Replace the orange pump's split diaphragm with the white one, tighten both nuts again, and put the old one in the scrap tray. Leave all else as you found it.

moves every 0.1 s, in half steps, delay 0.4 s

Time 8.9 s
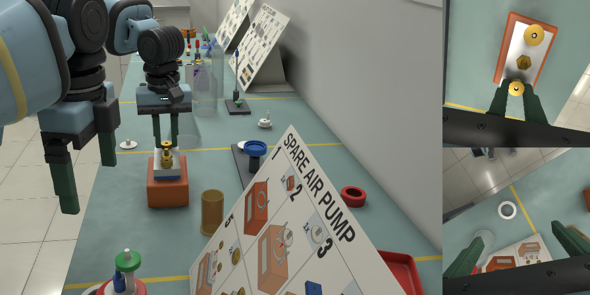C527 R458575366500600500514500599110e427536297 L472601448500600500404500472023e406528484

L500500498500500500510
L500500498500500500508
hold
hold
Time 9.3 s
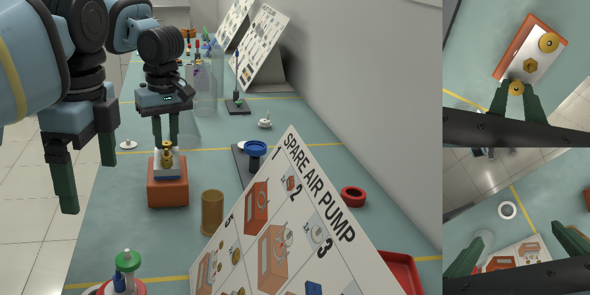C527 R458575366500600500514500599110e427536297 L472601448500600500411500454023e406525482

L500500502500524500500
L500500500500568500500
L500502500500598500500
L500500500500606500500
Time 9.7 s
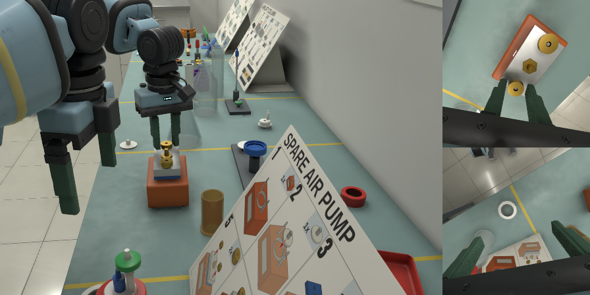C527 R458575366500600500514500599110e427536297 L472601448500600500411500454031e406525482

L500500500500606500500
L500500500500608500500
L500500500500608500500
L500500502500608500500
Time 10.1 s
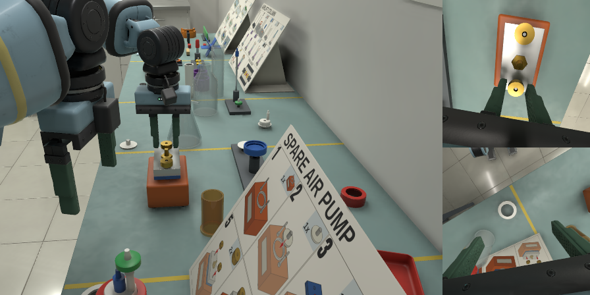C527 R458575366500600500514500599110e427536297 L472601448500600500400500505031e407529485

L500500500500606500500
L500500500500608500500
L500500500500608500500
L500500500500608500500
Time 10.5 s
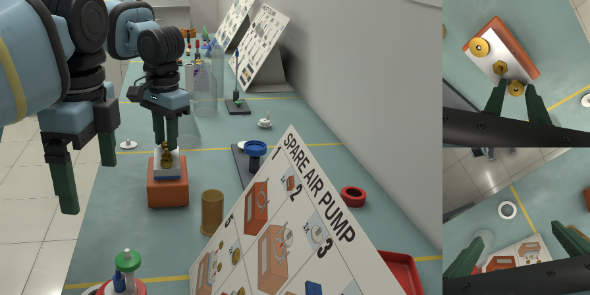C527 R458575366500600500514500599110e427536297 L472601448500600500442500582031e408536489

L500500500500608498500
L500500500500608500500
L500500500500606500500
L500502500500608500500
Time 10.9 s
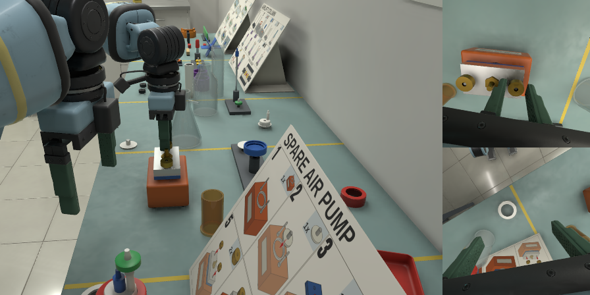C527 R458575366500600500514500599110e427536297 L472601448500600500509500600031e409539491

L500500500500608500500
L500500500500606500500
L500500500500606498500
L500500500500608498500
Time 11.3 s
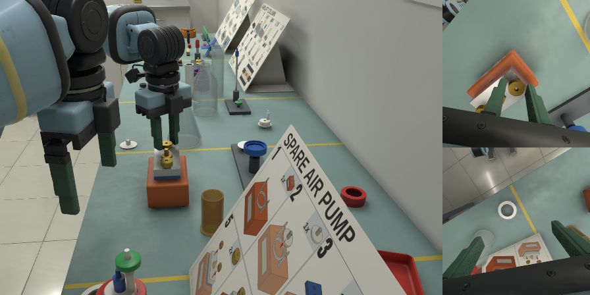C527 R458575366500600500514500599110e427536297 L472601448500600500578500562031e409543492

L500500500500608500500
L500500500500608500500
L500500500500608500500
L500500500500608498500
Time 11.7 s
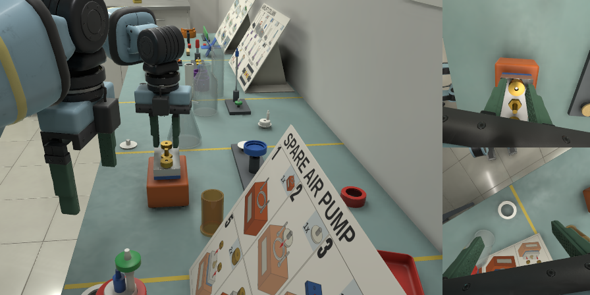C527 R458575366500600500514500599110e427536297 L472601448500600500599500487031e410545493

L500500500500608498500e504516504
L500500500500606500500
L500502500500582500500
L500500500500540500500
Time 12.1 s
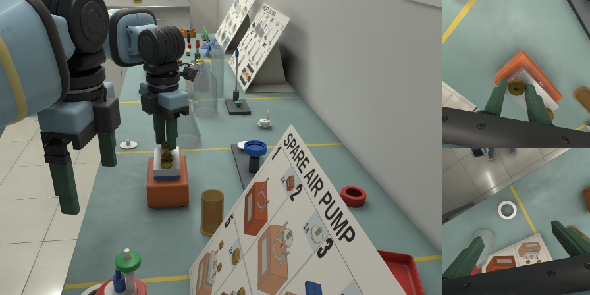C527 R458575366500600500514500599110e427536297 L472601448500600500551500414031e410547494

hold
hold
L500500500500500500500
hold
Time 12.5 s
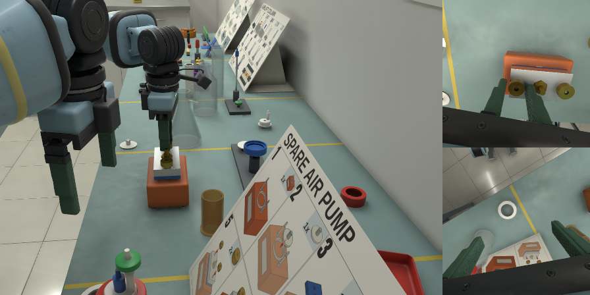C527 R458575366500600500514500599110e427536297 L472601448500600500497500400031e411549494

hold
L500500500500500500469
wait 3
L500500500500476500500
L500500500500432500500
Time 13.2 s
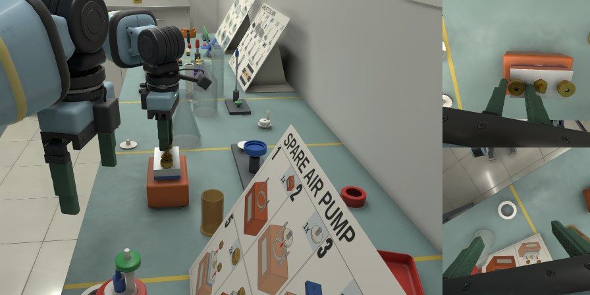C527 R458575366500600500514500599110e427536297 L472601448500600500495500400024e411549494

L500500500500402500500
L500500500500394500500
L500500500500394500500e500494498
L500500500500394500500
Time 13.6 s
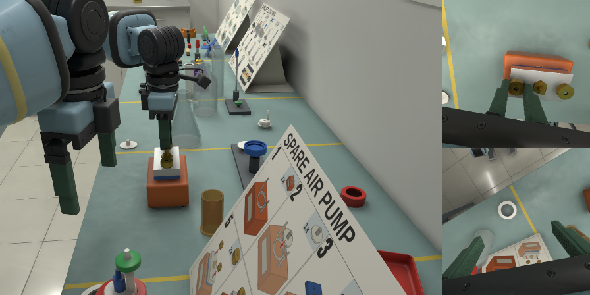C527 R458575366500600500514500599110e427536297 L472601448500600500509500400023e411549494

L500500500500392502500
L500500502500392502500
L500500502500392502500
L500500502500392502500e498494498
